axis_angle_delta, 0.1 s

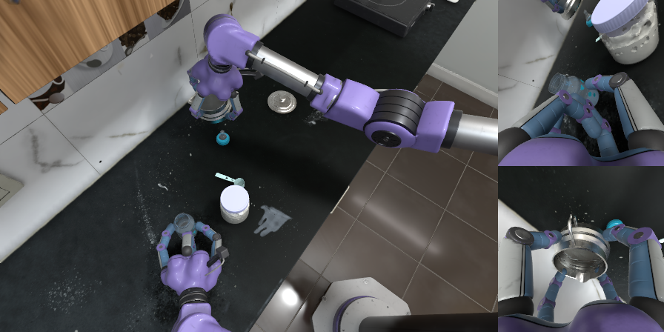R 794 -552 975, 20 -16 -97, 51 86 -3, 97, tips 0 -61 178, 66 1 179, 1 56 179, -58 0 179. L 790 -172 908, 30 -87 -39, -95 -32 -1, 48, tips 0 25 176, -27 0 110, 3 -43 186, 15 0 140. Camera 636 23 1671, 3 -47 -88, -99 -12 4

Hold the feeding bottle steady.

right position: -0.9 -2.3 -0.9; rotation: 0.13 -0.19 -0.97 8.7; gripper: 8.2; thumb: 0.0 2.1 -0.5; index: -3.3 -0.1 -0.8; middle: -0.1 -3.2 -1.0; ring: 3.4 0.0 -1.0
left position: 0.0 0.0 0.0; rotation: 0.17 0.99 0.02 0.1; gripper: 3.3; thumb: 0.0 -0.5 -0.2; index: 0.1 0.0 0.4; middle: -0.3 0.8 -0.2; ring: 0.6 0.0 -0.9
